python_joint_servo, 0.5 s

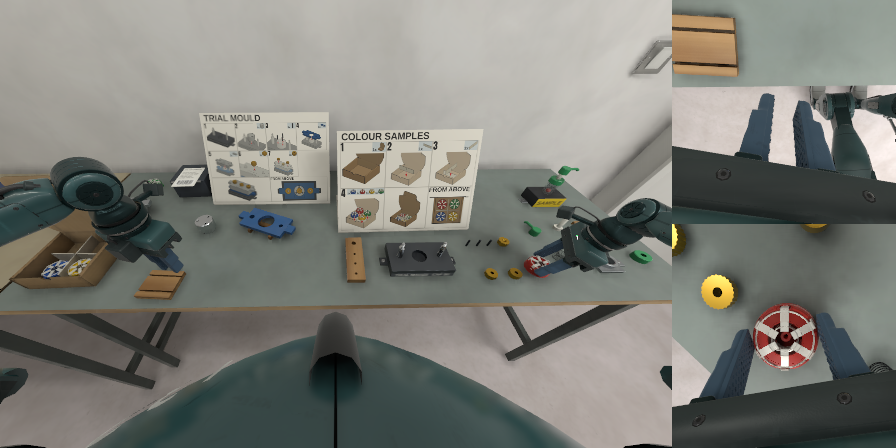R joints 64 72 -84 59 112 -66 -81, 453 -550 34, 15 28 -95, 86 -51 -1, 56. L joints 58 77 -61 119 82 -90 28, 376 346 141, 3 0 -100, -22 -98 0, 19. Torso joints 407. Base. Head 0 46. Camera 111 -1 536, 70 0 -72, 0 -100 0
right.servo_j([1.115, 1.260, -1.465, 1.027, 1.963, -1.160, -1.414])
right.gripper.move(0.056)
left.servo_j([1.009, 1.343, -1.060, 2.085, 1.432, -1.572, 0.485])
left.gripper.move(0.019)
torso.move(0.407)
base.move(0.000, 0.000, 0.000)
head.move(-0.001, 0.801)

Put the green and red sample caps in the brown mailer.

right.servo_j([1.199, 1.382, -1.417, 1.308, 1.867, -1.230, -1.201])
right.gripper.move(0.052)
left.servo_j([0.951, 1.438, -1.052, 2.137, 1.290, -1.341, 0.692])
left.gripper.move(0.080)
